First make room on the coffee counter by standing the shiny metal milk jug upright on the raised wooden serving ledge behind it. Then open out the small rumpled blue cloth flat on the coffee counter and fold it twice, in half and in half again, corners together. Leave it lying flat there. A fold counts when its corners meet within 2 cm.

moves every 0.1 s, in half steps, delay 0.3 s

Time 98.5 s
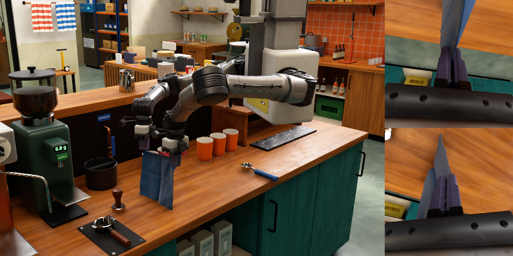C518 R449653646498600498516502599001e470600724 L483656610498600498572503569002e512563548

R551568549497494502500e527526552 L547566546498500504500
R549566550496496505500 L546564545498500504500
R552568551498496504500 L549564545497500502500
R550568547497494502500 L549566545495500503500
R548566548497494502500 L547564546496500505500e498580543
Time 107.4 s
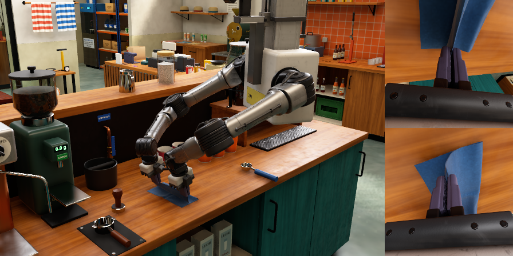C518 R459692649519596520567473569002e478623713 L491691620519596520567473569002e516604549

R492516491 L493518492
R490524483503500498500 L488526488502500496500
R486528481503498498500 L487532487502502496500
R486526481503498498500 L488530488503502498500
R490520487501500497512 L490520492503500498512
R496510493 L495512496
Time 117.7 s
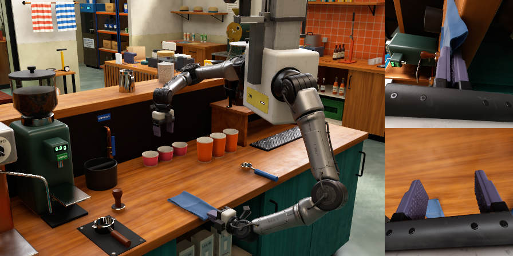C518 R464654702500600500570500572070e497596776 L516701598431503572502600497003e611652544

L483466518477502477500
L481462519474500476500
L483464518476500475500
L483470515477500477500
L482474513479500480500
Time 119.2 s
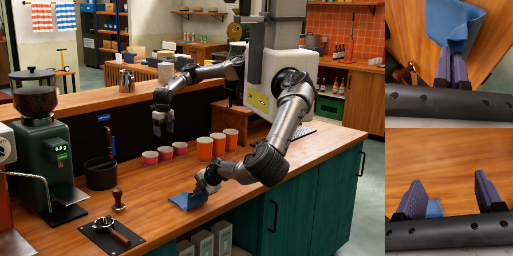C518 R464654702500600500570499572070e497596776 L503683611456578545554563444003e553615520

L482502520472500473500
L480504521473500474500
L480508521474500473500
L478512522474500473500
L478514522473500474500
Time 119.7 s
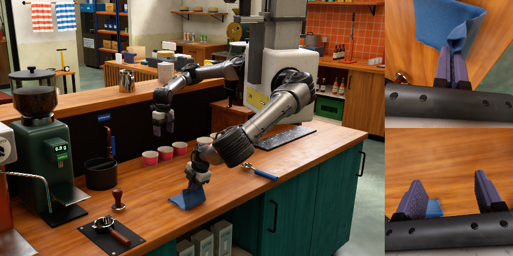C518 R464654702500600500570500572070e497596776 L498683616477595523566532432003e530606532

L480516521473500474500
L480518521473500474500
L478518522474500473500
L480516521476500475500
L484510517480500482500e475504567
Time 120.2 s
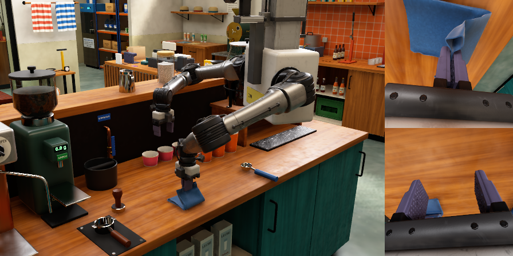C518 R464654702500600500570499572070e497596776 L493687622501600499569498428003e514602551

L490508511486500488500
L494504506493500492500
hold
hold
L497510502495500496500
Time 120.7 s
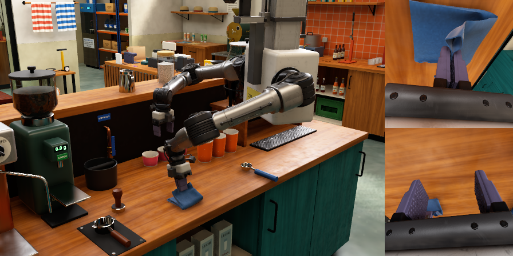C518 R464654702500600500570499572070e497596776 L488690627519596481567473431003e506604570

L491520505489500490500
L487528513483500484500
L483532515480498482500
L488530514481500484500
L492520510486500488511
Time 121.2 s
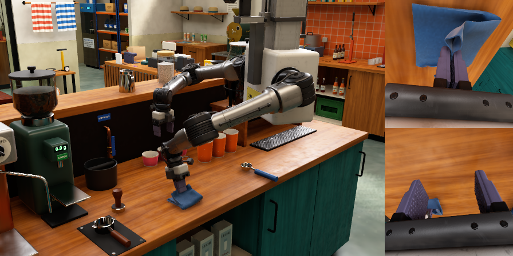C518 R464654702500600500570500572070e497596776 L487693627524594476565466432003e506606574

L495510503
L498504501
hold
hold
hold
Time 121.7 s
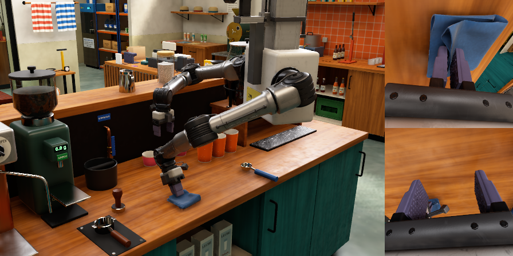C518 R464654702500600500570499572070e497596776 L484698630535587465561450438013e506613590

hold
L497500502506500506500
L494500506512500512500
L491502508519500519500
L487504510522500522500
L483500518519500519500e498490480
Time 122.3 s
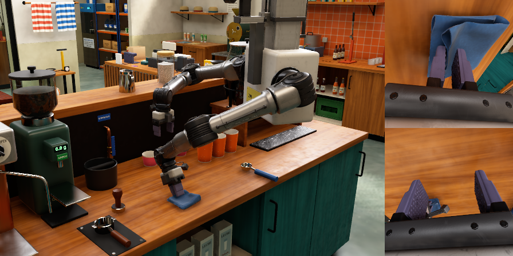C518 R464654702500600500570500572070e497596776 L484699630533588466562453437014e506613589

L478494522512500512505e496488500
L481472519506500506500
L486452508504500502517
L491450494505500504500
L492460484508500509532
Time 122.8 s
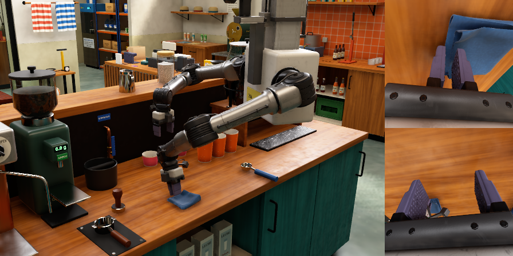C518 R464654702500600500570500572070e498596776 L480698634519596480567473431014e506611583

L494468475512500512500
L492470472514500512532
L492472467515502514500
L493474469514502515523
L493478474512500512500
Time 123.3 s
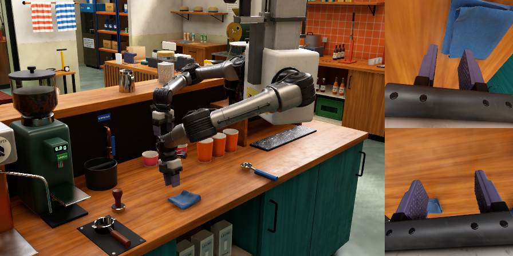C518 R464654702500600500570500572070e498596776 L478688633513598486569481430033e505603574

L493482481510500508500
L495490489506500506500
hold
hold
hold
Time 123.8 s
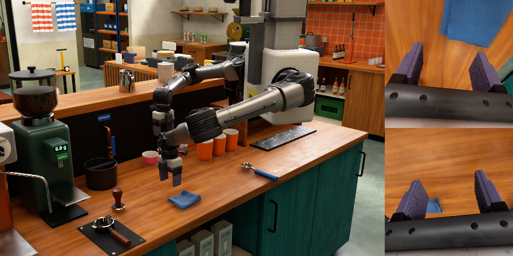C518 R464654702500600500570500572070e498596776 L476681626501600498569498428070e508598560

L507508496
L515516491500500500492e503502493
L526530482501500497500
L534540475501500497488
L534552475
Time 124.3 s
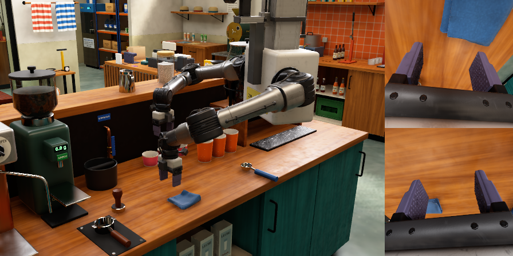C518 R464654702500600500570500572070e497596776 L476681624499600500569500428070e509598559

L526554482
L514548492
L503538498
L500530500
L500524500
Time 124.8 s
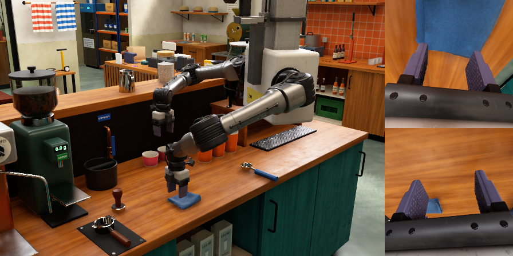C518 R464654702500600500570500572070e497596776 L484692619501600500569500428058e512604555

L500520500
L500516500
L500510500
hold
hold
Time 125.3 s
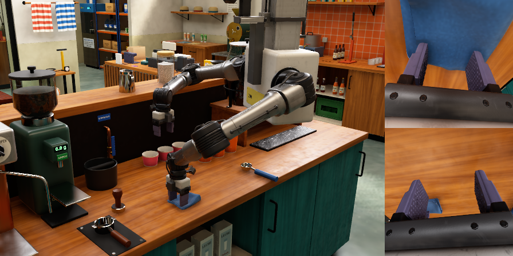C518 R464654702500600500570500572070e497596776 L484700619501600500569500428058e513609557

L502504499
L502494499
L503482501
L505462504e491472496
L510450513500500500497
L527458533
